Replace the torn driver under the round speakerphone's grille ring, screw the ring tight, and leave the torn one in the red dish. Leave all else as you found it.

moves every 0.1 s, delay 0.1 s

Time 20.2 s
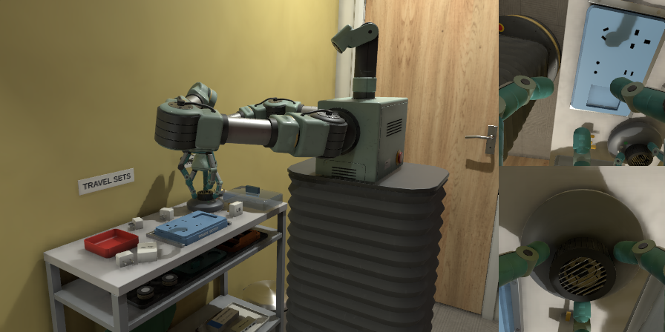C513 R460604601500600500588500547066t500459647i535520646m465521647e526533626 L467576535500600500400500491058t500537646i532482647m468482647e464526465

R502498501500579500500
R502498500500579500500
R502499500500579500500
R502499500500579500500
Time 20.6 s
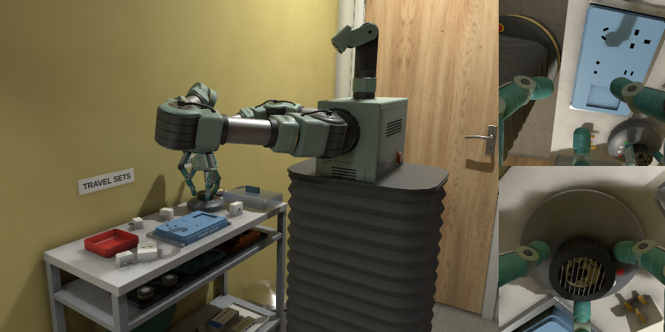C513 R460604601500600500594500465066t500459647i535520646m465521647e526536626 L467576535500600500400500491058t500537646i532482647m468482647e464526465

R502499500500579500500e499512497
R502498500500579500500
R502499500500579500500
R502499500500579500500
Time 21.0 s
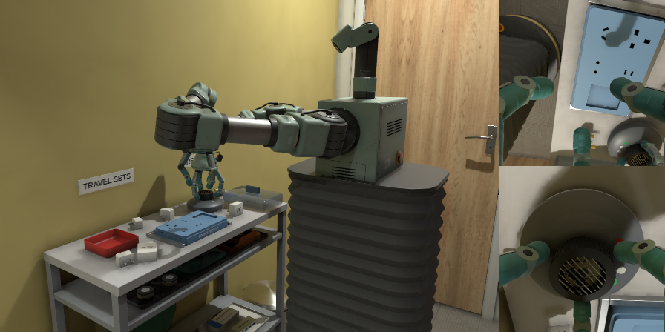C513 R460604601500600500537500407066t500459647i535520646m465521647e526538627 L467576535500600500400500491058t500537646i532482647m468482647e464526465

R502499500500578500500
R502499500500578500500
R502498500500578500500
R502498500500579500500
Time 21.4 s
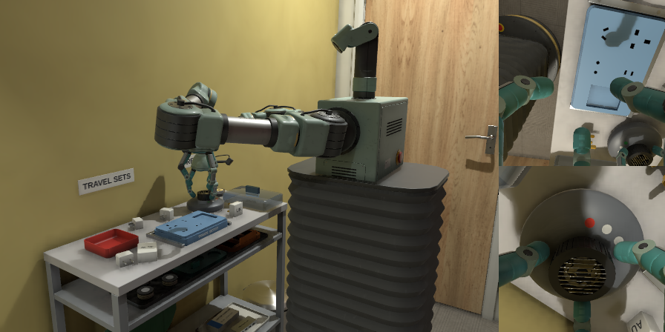C513 R460604601500600500456500410066t500459647i535520646m465521647e526541627 L467576535500600500400500491058t500537646i532482647m468482647e464526465

R502498500500575500500
R502499500500556500500e499512495
hold
hold
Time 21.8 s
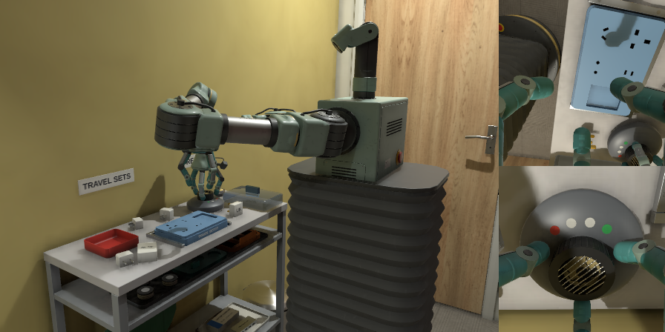C513 R460604601500600500407500463066t500459647i535520646m465521647e526544626 L467576535500600500400500491058t500537646i532482647m468482647e464526465

Rt500504500i497499501m504498500
Rt500505500i496498501m504497500
Rt500505500i496498500m505497500
Rt500505500i495497500m505497500
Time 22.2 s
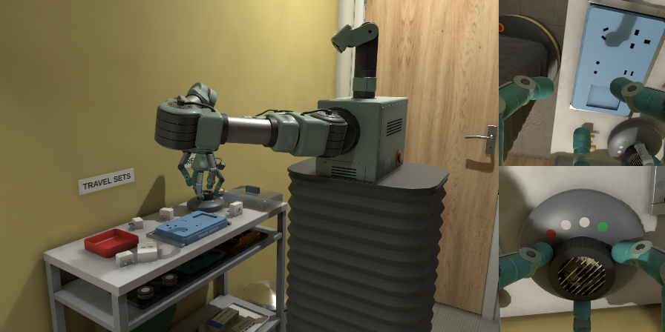C513 R460604601500600500405500470059t500463647i533519647m468519647e526545626 L467576535500600500400500491058t500537646i532482647m468482647e464526465

Rt500503499i496497499m504498499
Rt500513496i483490494m516491494
Rt500523491i472484486m528484486
R502498500t500526490i469482484m531482484
Rt500524490i470483485m529483485
Rt500523491i471484486m528484486
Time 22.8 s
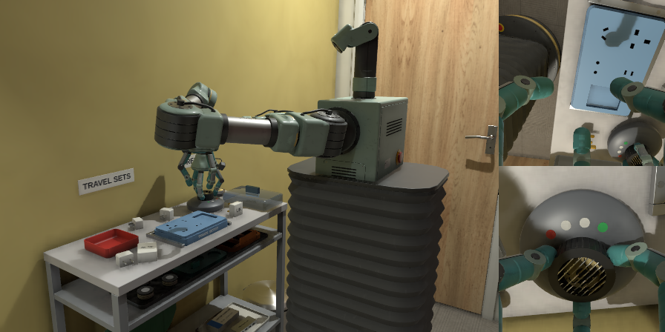C513 R460605601500600500405500469051t500467646i529517646m471517646e526545626 L467576535500600500400500491058t500537646i532482647m468482647e464526465

Rt500522492i472485487m527485487
Rt500521492i473485487
hold
Ri473485488
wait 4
R502497500m526485488
hold
hold
R502499500
R502500500500497500500
R502500500500477500500
R502500500500454500500
R502499500500435500500
R502499500500426500500
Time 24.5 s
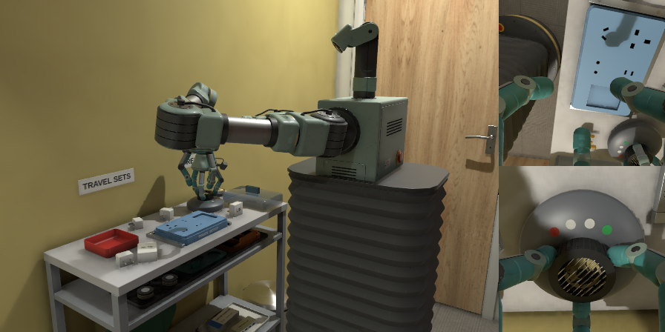C513 R460605601500600500412500453051t500467646i529517646m471516646e526545626 L467576535500600500400500491058t500537646i532482647m468482647e464526465

R502499500500423500500
R502499500500422500500
R502499500500421500500
R502499500500421500500
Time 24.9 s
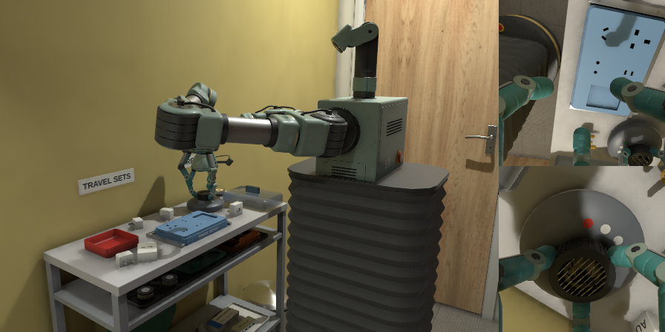C513 R460605601500600500471500404051t500467646i529517646m471516646e526541627 L467576535500600500400500491058t500537646i532482647m468482647e464526465

R502499500500421500500
R502499500500421500500t500520493i474485488m527487488
R502499500500421500500
R502499500500421500500
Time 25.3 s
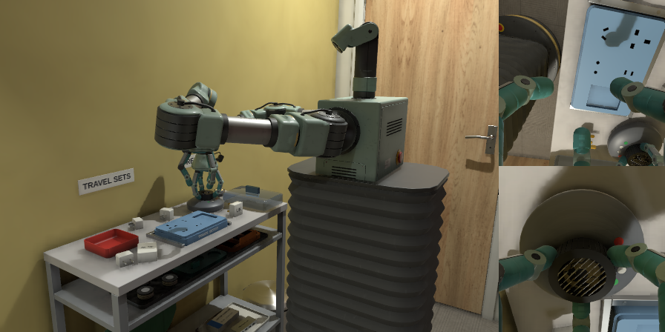C513 R460605601500600500552500415051t500467646i529517646m471516646e526538626 L467576535500600500400500491058t500537646i532482647m468482647e464526465

R503499500500422500500
R503499500500422500500
R503499500500421500500
R502500500500421500500
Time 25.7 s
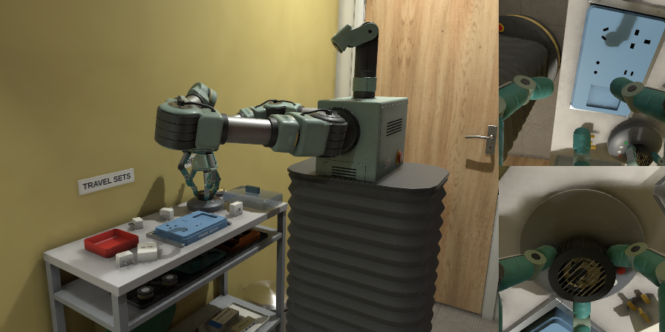C513 R460605601500600500598500481051t500467646i529517646m471517646e526535626 L467576535500600500400500491058t500537646i532482647m468482647e464526465

R502500500500421500500e499499496
R502500500500421500500
R502500500500421500500
R502500500500421500500
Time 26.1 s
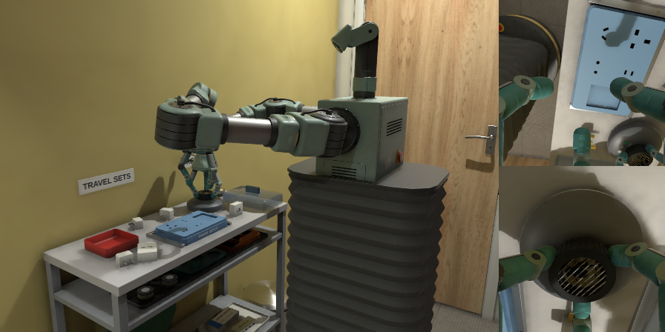C513 R460605601500600500579500561051t500467646i529517646m471517646e526533626 L467576535500600500400500491058t500537646i532482647m468482647e464526465

R502500500500421500500
R502500500500421500500
R502500500500421500500
R502500500500421500500
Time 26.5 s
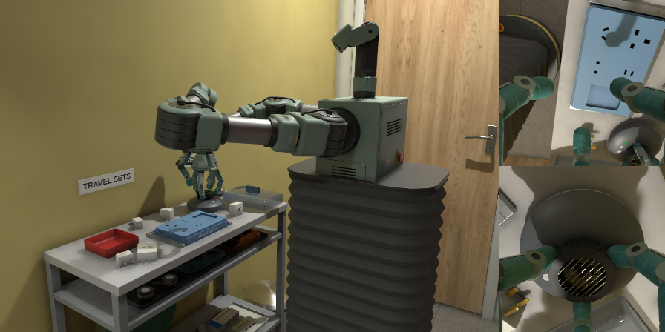C513 R460605601500600500508500600051t500467646i529517646m471517646e525532625 L467576535500600500400500491058t500537646i532482647m468482647e464526465

R502500500500421500500
R502500500500425500500t500515495i480489492m520489492
R502500500500445500500t500505499i493496498m507496498
R502500500500467500500t500499500i501500500m499500500
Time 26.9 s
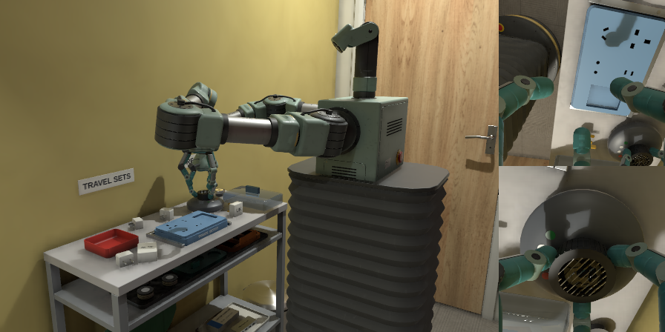C513 R460605601500600500431500573051t500467646i529517646m471517646e525530625 L467576535500600500400500491058t500537646i532482647m468482647e464526465

Rt500498500i502501500m499501500
Rt500497500i503501500m498502500
Rt500496500i503501500m497502500
Rt500495500i504502500m496503500
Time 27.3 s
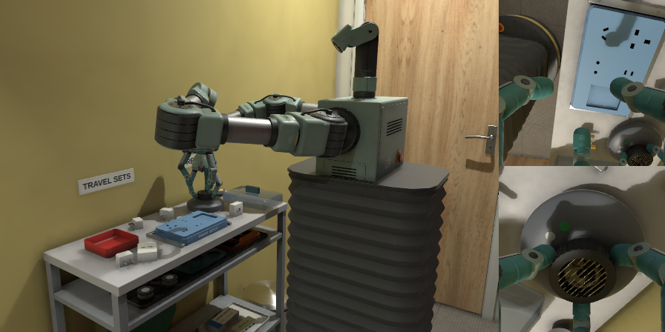C513 R460605601500600500414500550056t500464646i532519646m468518646e525530624 L467576535500600500400500491058t500537646i532482647m468482647e464526465

hold
hold
hold
hold
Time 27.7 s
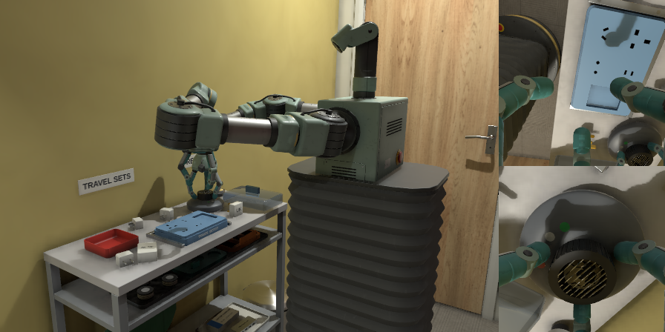C513 R460605601500600500414500550066t500460646i535520646m465521646e525530624 L467576535500600500400500491058t500537646i532482647m468482647e464526465

hold
hold
hold
R502499501
R502500501
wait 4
R502498500500524500500
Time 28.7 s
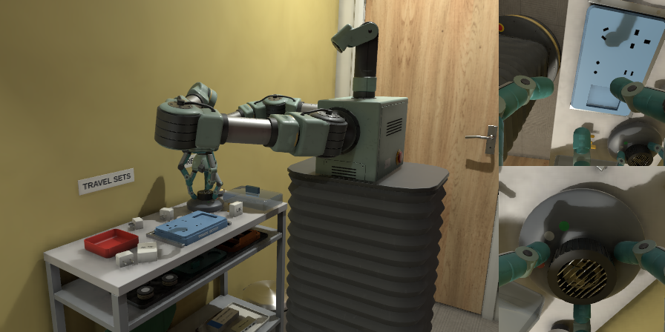C513 R460605601500600500414500550066t500460646i535520646m465521646e525530625 L467576535500600500400500491058t500537646i532482647m468482647e464526465

R502497500500547500500
R502497500500567500500e499509499
R502497499500575501500
R503497500500577501500
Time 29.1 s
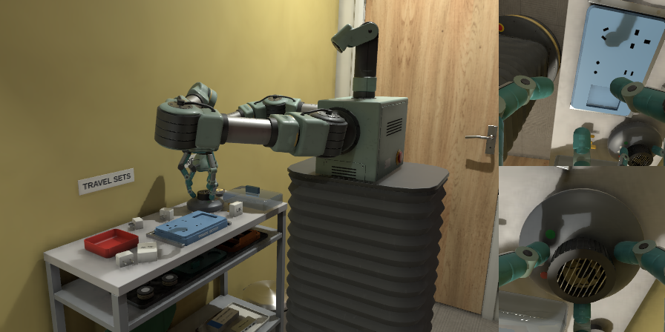C513 R460605601500600500445500583066t500460646i535520646m465521646e525530625 L467576535500600500400500491058t500537646i532482647m468482647e464526465

R502497500500578501500
R502497500500579500500
R502498500500579500500
R502498500500579500500
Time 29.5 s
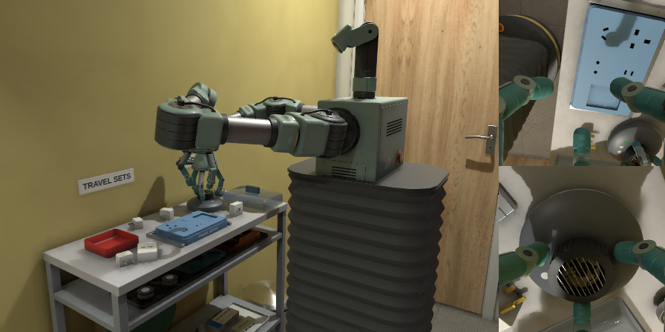C513 R460604601500600500525500597066t500460646i535520646m465521646e526532626 L467576535500600500400500491058t500537646i532482647m468482647e464526465

R502498500500579500500
R502498501500579500500
R502498500500579500500
R502498500500579501500
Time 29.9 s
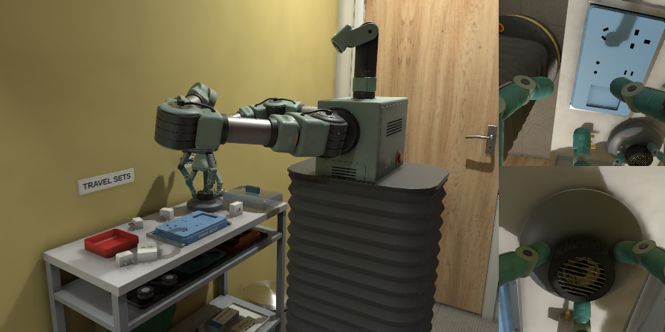C513 R460604601500600500589500546066t500460646i535520646m465521646e526534626 L467576535500600500400500491058t500537646i532482647m468482647e464526465

R502498500500579501500
R503498500500578500500
R502499500500578500500
R502499500500578500500e499512497 Le499502501
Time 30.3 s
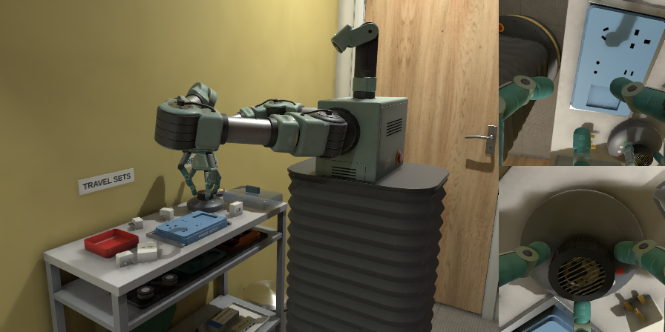C513 R460604601500600500594500465066t500460646i535520646m465521646e526535627 L467576535500600500400500491058t500537646i532482647m468482647e464526465

R502499500500579500500
R502498500500579500500
R502499500500579500500
R502499500500579500500
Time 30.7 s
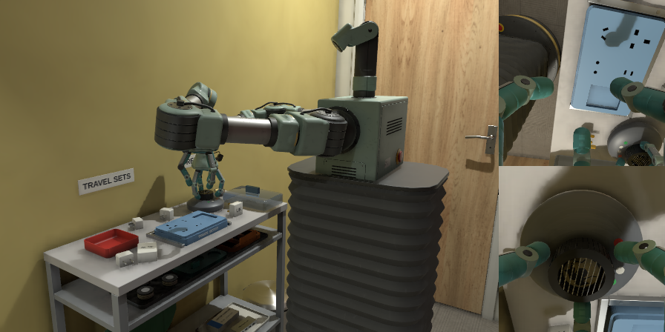C513 R460604601500600500547500411066t500459646i535520646m465521646e526538627 L466576535500600500400500491058t500537646i532482647m468482647e464527465

R502499500500579500500
R502499500500579500500
R502498500500579500500
R502498500500578500500
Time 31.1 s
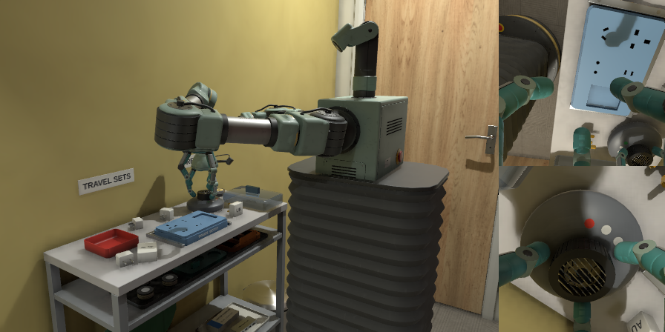C513 R460604601500600500455500410066t500459646i535520646m465521646e526541627 L467576535500600500400500491058t500537646i532482647m468482647e464527465

R502499500500575500500
R502499500500555500500
R502499500500533501500
hold
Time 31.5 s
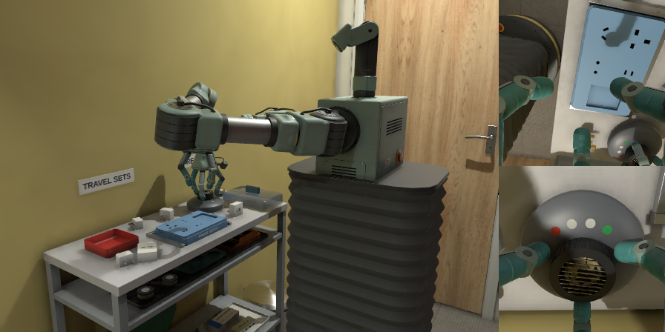C513 R460604601500600500407500463066t500459646i535520646m465521646e526543627 L467576535500600500400500491058t500537646i532482647m468482647e464527465

Rt500503501i497498501m503498501
Rt500504501i496498501
Rt500504500m504498500
Rt500505500i495497500m504497500
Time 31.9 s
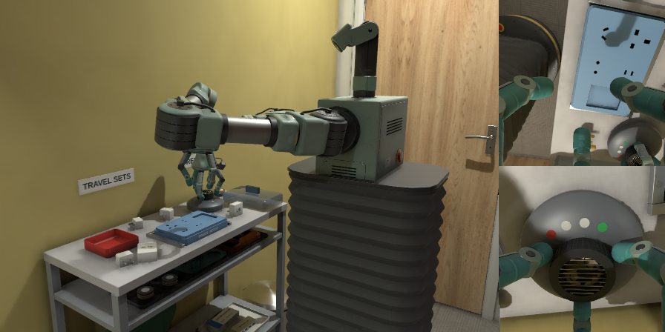C513 R460604601500600500405500470060t500462647i533519647m467519647e526544627 L467576535500600500400500491058t500537646i532482647m468482647e464527465

Rt500505500i495497500m505497500
Rt500501500i498499500m501499500
Rt500510497i486492495m514492495
Rt500520492i474485487m526485488
Rt500523491i471483485m529483486
Rt500520492i474485487m526485488
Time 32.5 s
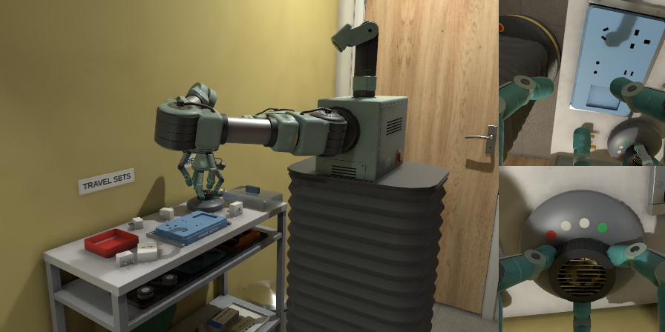C513 R460604601500600500405500470051t500467646i529517646m470517646e526544627 L466576535500600500400500491058t500537646i532482647m468482647e464527465

Ri475485488
R502497501500500500500t500519493i475486489m525485489
hold
Rm524485489
hold
R502498500
R502499500
R502501500500496500500
R502501500500477500500
R502500501500454500500e497499496
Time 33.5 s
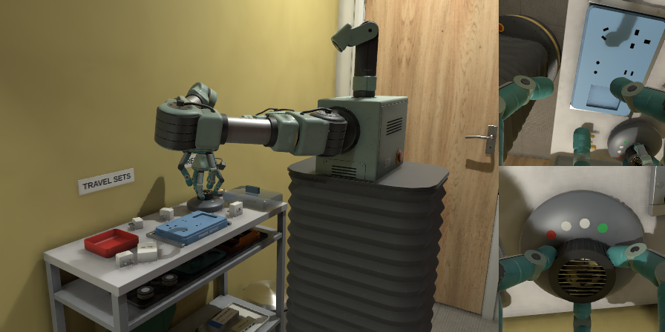C513 R460605601500600500405500468051t500467646i529517646m470517646e526544627 L467576535500600500400500491058t500537646i532482647m468482647e464527465

R502500501500435500500
R502500501500425500500
R502500501500422500500
R502500500500421500500
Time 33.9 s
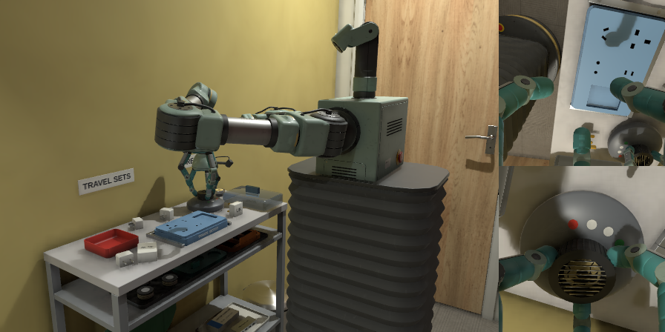C513 R460605601500600500443500418051t500467646i528517646m470517646e526543627 L467576535500600500400500491058t500537646i532482647m468482647e464527466

R502500500500421500500t500518493i477485489
R502500500500421500500
R502500500500421500500
R502500500500421500500
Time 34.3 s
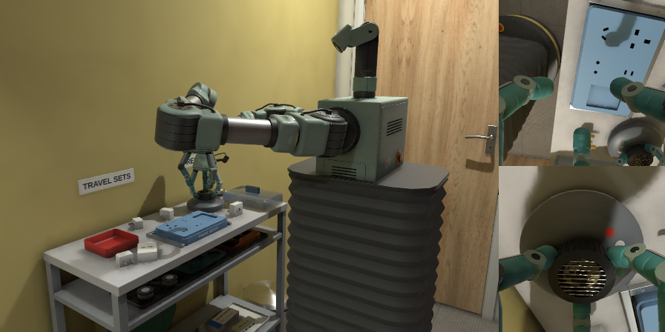C513 R460604601500600500523500403051t500467646i528517646m470517646e526539627 L467576535500600500400500491058t500537646i532482647m468482647e464527466

R502500500500421500500t500521493i475485488m527485488
R502500500500421500500t500521492i474484487m528484487
R502500500500421500500
R503500500500421500500
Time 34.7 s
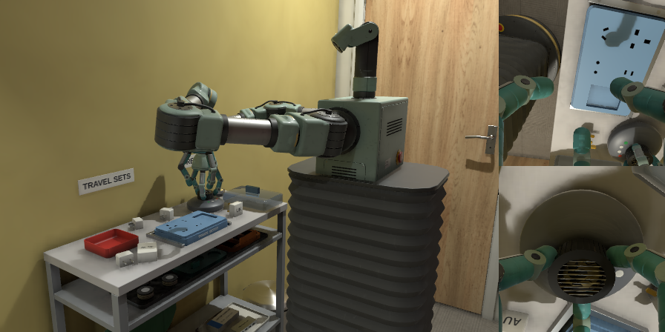C513 R460604601500600500588500452051t500467646i528517646m470517646e526536627 L467576535500600500400500491058t500537646i532482647m468482647e464527466

R503500500500421500500
R503500500500421500500
R503500500500421500500
R503500500500421500500
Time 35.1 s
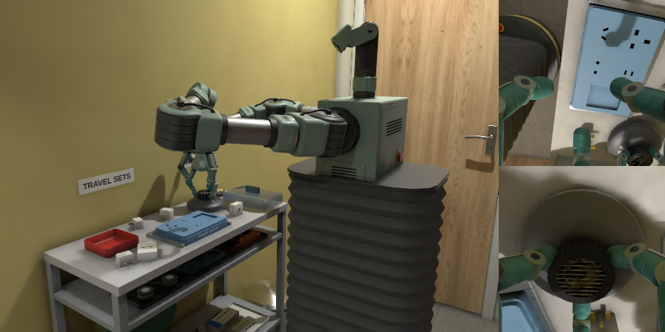C513 R460604601500600500594500533051t500466646i528516646m470517646e526534626 L466576535500600500400500491058t500537646i532482647m468482647e464527466

R503500500500422500500
R503500500500422500500
R503500500500422500500
R503500500500421500500e498501496
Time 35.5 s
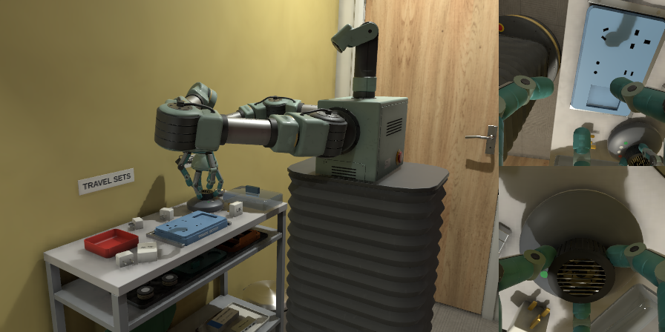C513 R460604601500600500539500592051t500466646i529516646m471517646e526532625 L467576535500600500400500491058t500537646i532482647m468482647e464527466

R503500500500421500500
R503501500500421500500
R503501500500421500500
R503500500500425500500
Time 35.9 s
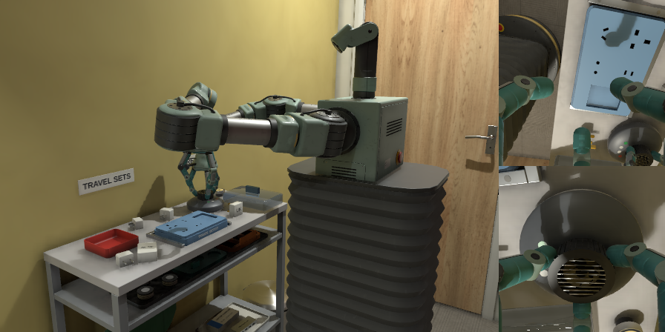C513 R460604601500600500457500590051t500466646i529516646m471517646e525531625 L467576535500600500400500491058t500537646i532482647m468482647e464527466

R503497500500444500500
R503494500500467500500
R503489500
R503486500
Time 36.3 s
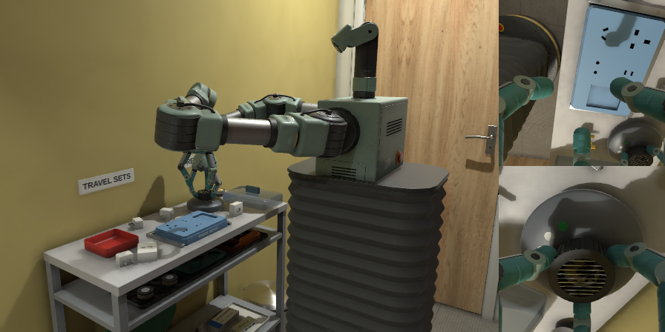C513 R460604601500600500415500552051t500467646i529516646m471517646e525530625 L466576535500600500400500491058t500537646i532482647m468482647e464527466

R502487500
hold
hold
R502498500
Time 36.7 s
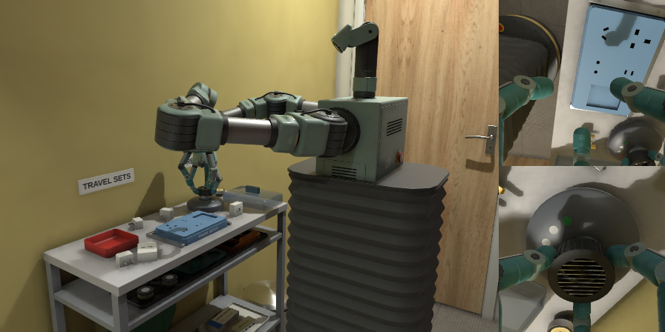C513 R460601601500600500414500551051t500466646i529516646m471517646e526527625 L467576535500600500400500491058t500537646i532482647m468482647e464527466

hold
Rt500522492i473485488m526483487
R502496500
R502486500
R505474501 L502499502
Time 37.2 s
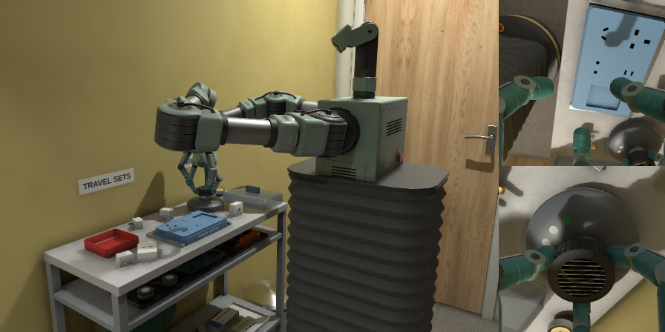C513 R460601601500600500414500551051t500467646i528516646m470517646e526527625 L467576535500600500400500491058t500537646i532482647m468482647e464527465

R517463506 L501501510
R532459511 L500503522
R550467518 L498506540
R563478523 L497509556
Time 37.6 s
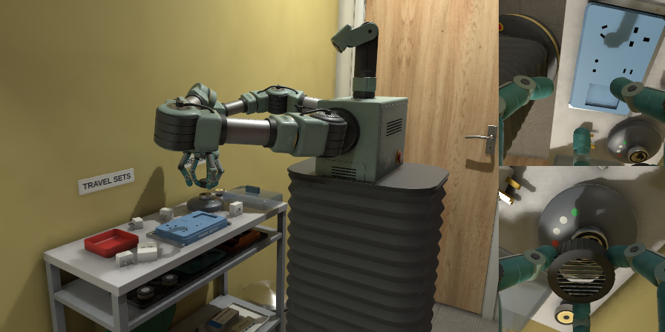C513 R463592602500600500414500551051t500466646i528516646m470517646e529520629 L466577537500600500400500491058t500537646i532482647m468482647e463527468

R571489526e545486558 L496512567e486502566
R574494526 L496514573
R575495525 L495515574
R574495525 L495515574
